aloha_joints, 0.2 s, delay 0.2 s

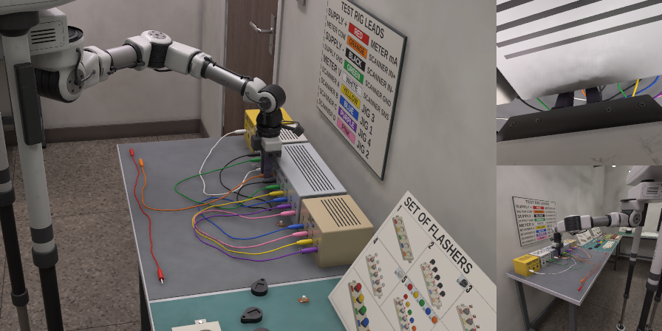R joints -29 87 102 91 -86 -78 -43, 763 -154 53, 0 0 -100, -35 -94 0, 19. Torso joints 681. Base. Camera -253 -1430 946, 53 71 -47, 82 -58 5
[-0.504, 1.520, 1.783, 1.595, -1.509, -1.360, -0.749, 0.17, 0.681, 0.000, 0.000, 0.000]

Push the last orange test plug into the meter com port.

[-0.587, 1.565, 1.759, 1.733, -1.528, -1.383, -0.929, 0.17, 0.683, 0.000, 0.000, 0.000]
